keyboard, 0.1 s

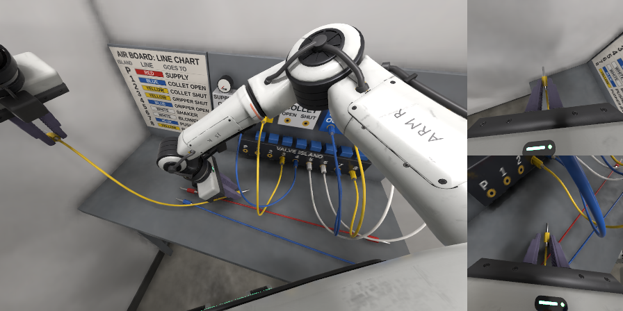R 4 467 272, 51 85 15, 27 0 -96, 24. L -395 225 268, -44 85 30, 47 -7 88, 13. Base. Head -13 47. Camera 484, 0 73 68, 100 0 0

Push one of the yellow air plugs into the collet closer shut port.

R> x24 L> x13
